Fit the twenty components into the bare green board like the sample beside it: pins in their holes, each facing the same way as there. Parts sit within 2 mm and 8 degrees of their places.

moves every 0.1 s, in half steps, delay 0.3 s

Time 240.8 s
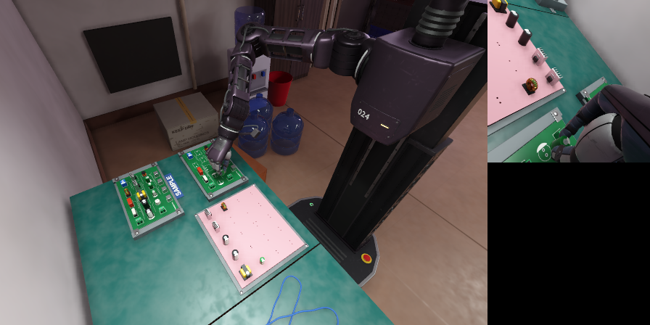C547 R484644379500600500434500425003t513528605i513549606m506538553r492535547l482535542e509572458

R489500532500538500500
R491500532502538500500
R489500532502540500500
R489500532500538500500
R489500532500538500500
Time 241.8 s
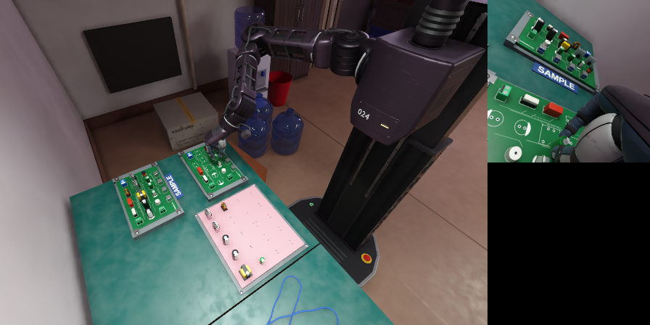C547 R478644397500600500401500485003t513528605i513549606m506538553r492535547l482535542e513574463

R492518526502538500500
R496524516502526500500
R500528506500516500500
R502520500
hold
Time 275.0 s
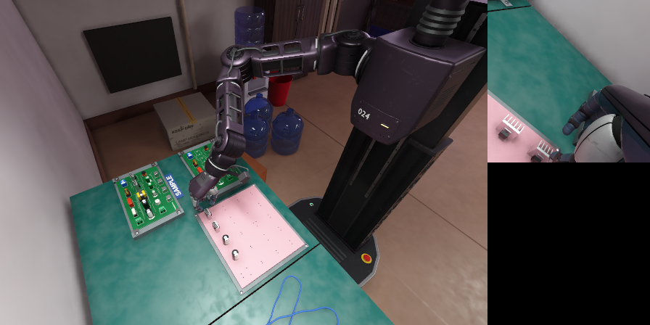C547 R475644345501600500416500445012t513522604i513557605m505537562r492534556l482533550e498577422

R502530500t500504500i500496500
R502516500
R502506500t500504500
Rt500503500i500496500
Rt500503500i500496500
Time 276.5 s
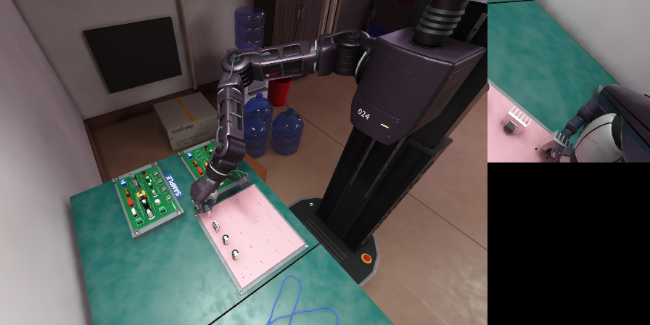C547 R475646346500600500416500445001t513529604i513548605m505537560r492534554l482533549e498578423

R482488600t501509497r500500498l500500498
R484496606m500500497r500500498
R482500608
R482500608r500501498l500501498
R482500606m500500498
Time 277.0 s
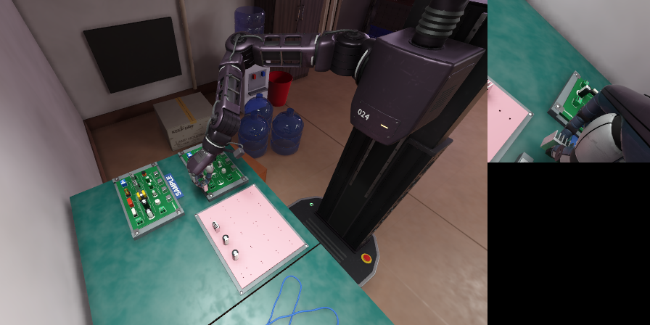C547 R470640368500600500416500445001t513529604i513548605m505537557r492533550l482533546e502572444

R482500602
R482504598
R486512580m500501499r500501499l500501499
R491522558
R493530534
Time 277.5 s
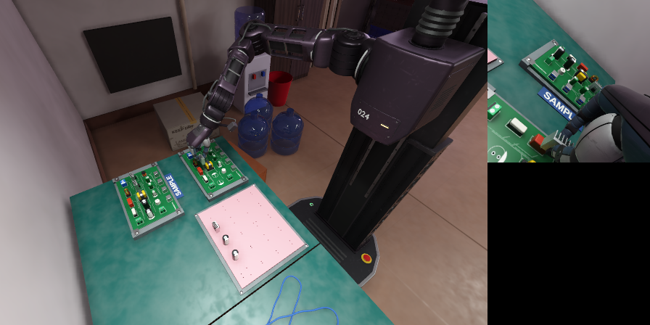C547 R465641395500600500416500445001t513529604i513548605m505537554r492534549l482534544e513571463

R498534514e496502496
R500526502r500501499
R502512496
hold
R502498500500500502500
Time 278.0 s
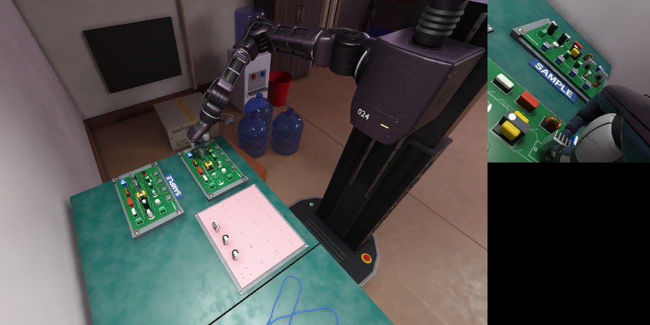C547 R464648404501600500416500445002t513529604i513548605m505538553r492535548l482535543e515571466

hold
hold
hold
hold
R500502498498504502500
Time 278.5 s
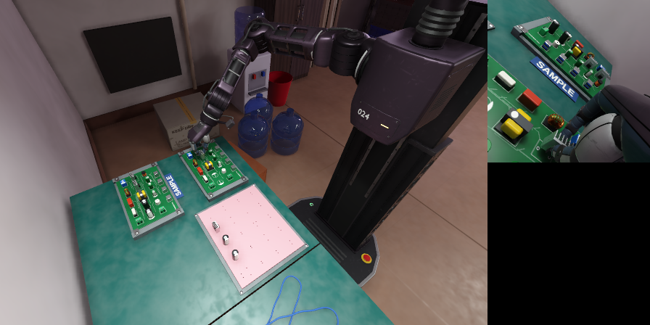C547 R464648404500600500416500445002t513529604i513548605m505538553r492536547l482535543e515571466

R500506500498508504500
R502508500498506502500
R502508500
R502508500
R502508500
R502508498
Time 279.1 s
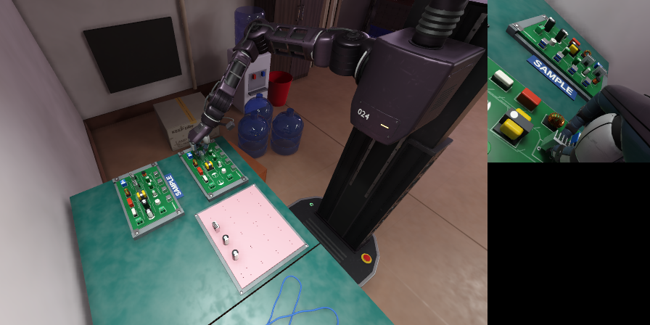C547 R463650404499600498414498448002t513529604i513548605m505538553r492536547l482535543e515572466

R500508498
hold
hold
hold
Rt501505499i501495499
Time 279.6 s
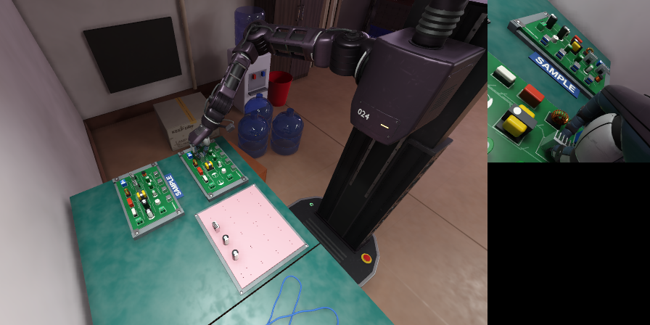C547 R463652404499600498414498448001t513529604i513548605m505538553r492536547l482535543e515573465

R502498500t500499500i500499500
Rt500498500i500502500
Rt500496500i500504500
R502500498
R502496498t500498500
R502484498i499502500m500498503r500500503l500500501
R502470496m500499503r500499503l500498505
R504460486m500499506r500498506l500499504
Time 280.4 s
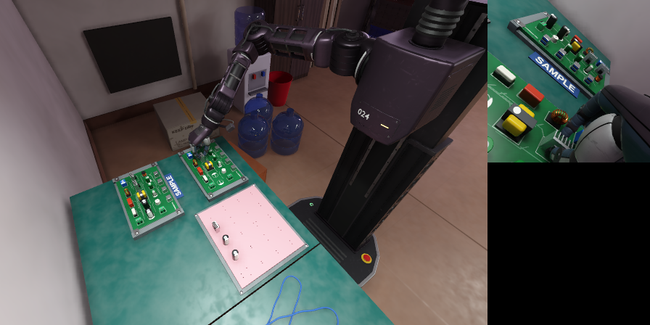C547 R463652404499600498414498448007t513525604i513552606m505538553r492536547l482535543e515573465

R509458470t500497501i500503500m500500503r500499504l500499502
R515466442l501499502
R522480418502498500500t500497500m500500502r500500503l501499503
R526490402r500500502l501499502
R528498397m500500502l500500502e455506431
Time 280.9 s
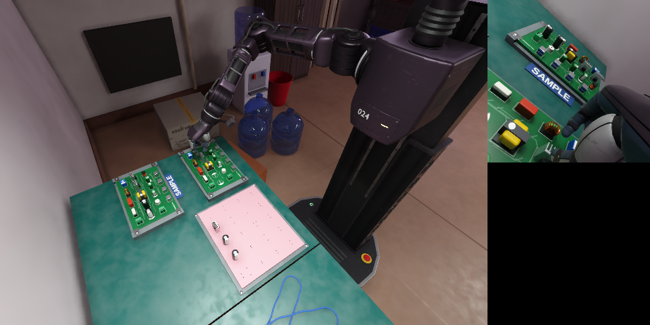C547 R465643400499600498414498448010t513524605i513555606m505536558r492534553l482534547e514571465

R528500395500498498500m500500502r500500501e455508421
R528498397e460508417
R528498397m500500502e466512417
R528498397500498500500e470510411
R530500395
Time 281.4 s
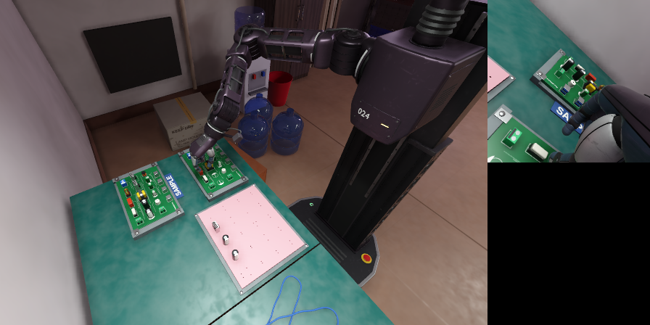C547 R471642375499600499415499447012t513522604i513557606m505536561r492534555l482533550e503573447

R528500397500498500500
R528500403
R526502410500498500500
R523508428e497506428
R517510448e501506448
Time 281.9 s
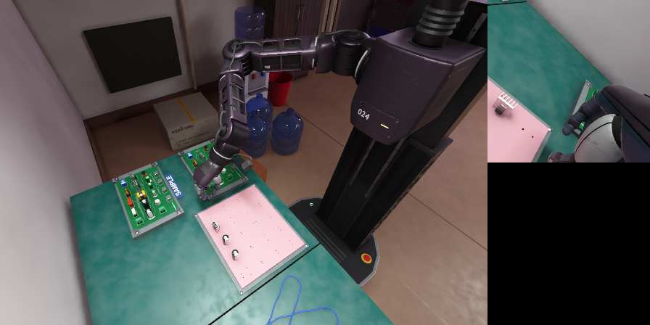C547 R478642348500600500416500446012t513522604i513557606m505536562r492534555l482533550e498576423

R509506472
hold
hold
hold
hold
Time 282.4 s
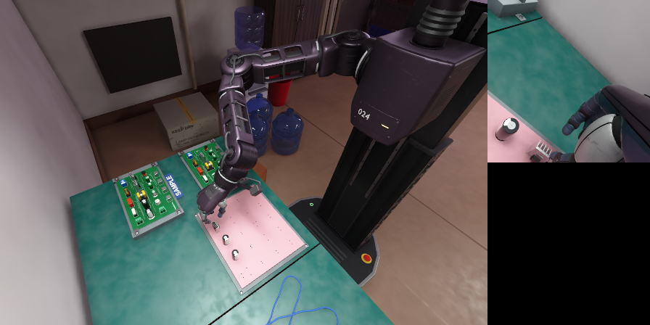C547 R482644334500600500416500445012t513522604i513557606m505536562r492534555l482533550e498578412

R502516500
R502534500
R504542500
R502536500t500504500i500494500
R502524500
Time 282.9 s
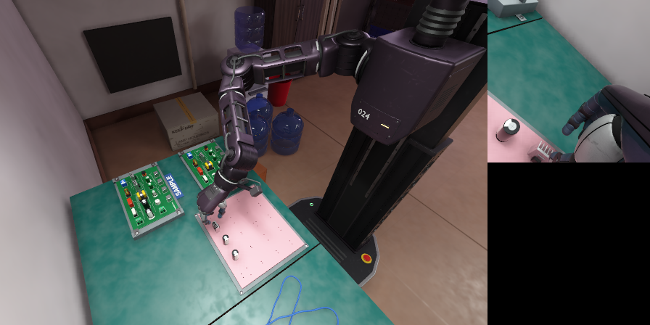C547 R482646334500600500416500445012t513522604i513557606m505536562r492534555l482533550e498580412

R502510500t500504500i500494500
R504504500t500504500i501493499
Rt500504500i501494500
Ri501494500
Rt500502499i500498499
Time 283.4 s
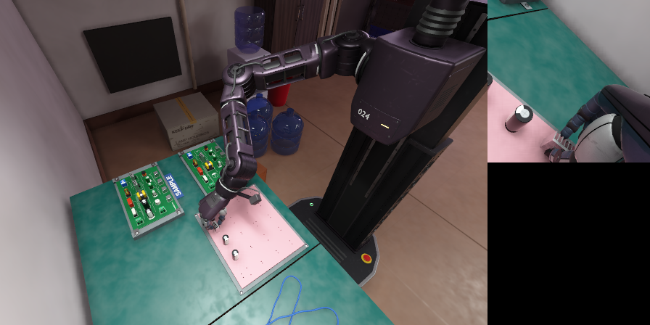C547 R482653334500600500416500445005t513526604i513551606m505536562r492534555l482533550e499583411

Rt500506498i501493497m500500499r500500499l500500499
R502496500t501510497i502490495m500500497r500500497l501500498
R502484500
R500466500t501511497i502490496m500500497l501500498
R498452508m500500497r500500498l501500498
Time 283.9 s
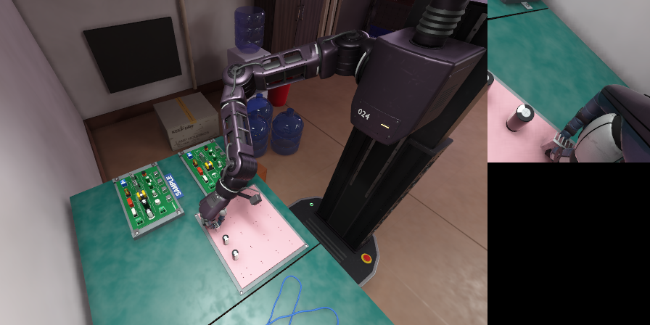C547 R482653334500600500416500445002t513527604i513547605m505536562r492534555l482533550e499583411

R496444520r500500498e492462526
R489452546m500500497r500500498l500500498e493460548
R481464570
R474482592t502510497m500500497r499500498l500500498
R472492601
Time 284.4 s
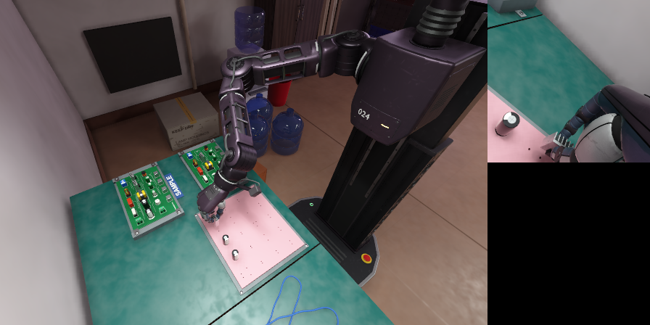C547 R481643337500600499416500445001t513528604i514547605m505536557r492534551l483533547e497576417

R470498605
R470500603m500501498r500501498l500501499
R470500603e530486587
R472500603e534482583
R470498605
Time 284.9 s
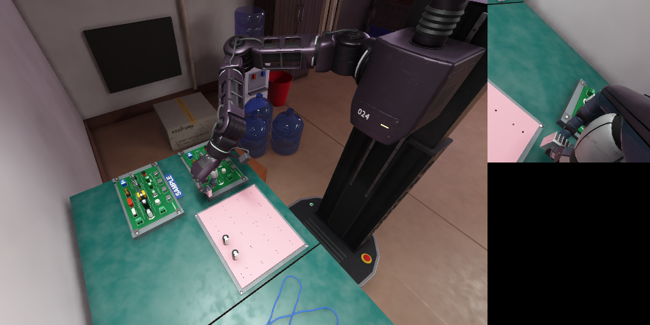C547 R473639362500600499416500445001t513528604i514547605m505537554r491534549l482533545e501573441

R470498605r500501499l500501499
R468498605502500500500
R470500601
R472504597
R474508588
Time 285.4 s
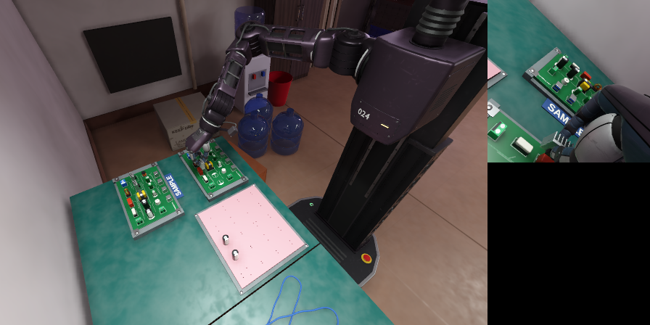C547 R465640389500600500416500445002t513528604i514547605m505538553r492535548l482534543e511570461

R481518564
R489528540
R496536518
R500534504
R502522498
